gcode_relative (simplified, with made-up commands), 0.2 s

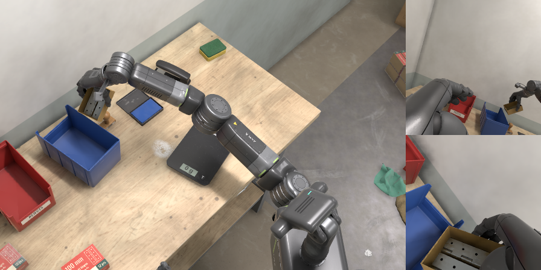R 641 -541 213, -4 -3 -100, 91 -42 -2, 71, tips 15 2 125, 21 89 126, 4 88 126, -12 88 121, -28 86 109. L 362 80 381, 5 -91 -40, -93 10 -35, 96, tips 15 12 123, 21 -106 124, 4 -106 125, -13 -107 122, -28 -104 102. Camera 416 430 1494, -8 -55 -83, -100 3 7

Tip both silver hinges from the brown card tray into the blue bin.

T1 G91 G1 X0.2 Y0.5 Z-0.1 A0.0 B0.0 C0.0 S56.8
